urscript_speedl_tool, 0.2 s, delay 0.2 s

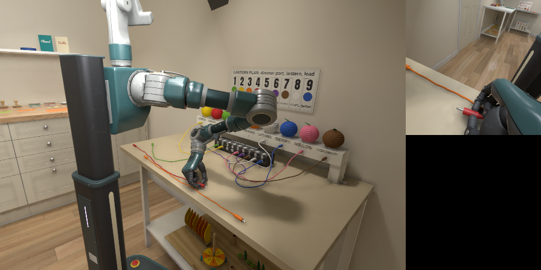R 0 437 739, 34 89 -30, -66 -1 -75, 0, tips 18 35 106, 19 56 108, 7 43 64, -10 41 58, -21 40 52. Base. Camera 442, 1 29 96, 100 -2 0

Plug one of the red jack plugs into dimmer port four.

speedl(in_tool([0.043, -0.051, -0.125, 0.12, -0.01, -0.24]), a=5)
rq_move(255)
set_thumb([0.000, -0.005, 0.000])
set_index([0.000, 0.000, 0.000])
set_middle([0.000, 0.000, 0.000])
set_ring([-0.005, 0.005, -0.005])
set_little([-0.002, 0.006, -0.005])
set_base([0.000, 0.000, 0.00])
